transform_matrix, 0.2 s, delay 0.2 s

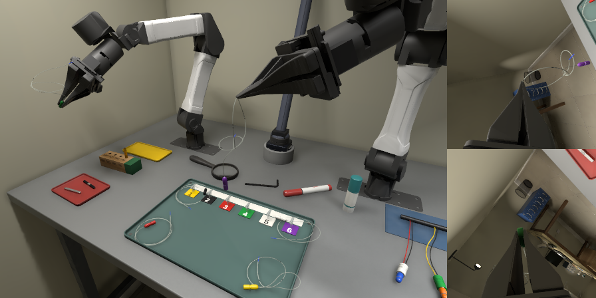R 406 -450 235, 86 -7 -51, -37 61 -70, 7. L 426 65 326, 64 -65 -41, -14 42 -89, 0. Camera 751 217 422, -77 -44 -46, -49 87 -1
right matrix: -0.361 -0.368 0.857 0.406 -0.787 0.614 -0.068 -0.450 -0.501 -0.698 -0.511 0.235; gripper: 0.007
left matrix: -0.756 -0.141 0.639 0.426 -0.629 0.424 -0.651 0.065 -0.179 -0.894 -0.410 0.326; gripper: 0.000

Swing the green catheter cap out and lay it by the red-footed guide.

right matrix: -0.399 -0.444 0.802 0.410 -0.672 0.737 0.074 -0.359 -0.624 -0.509 -0.592 0.231; gripper: 0.004
left matrix: -0.756 -0.139 0.640 0.431 -0.629 0.426 -0.651 0.068 -0.182 -0.894 -0.409 0.291
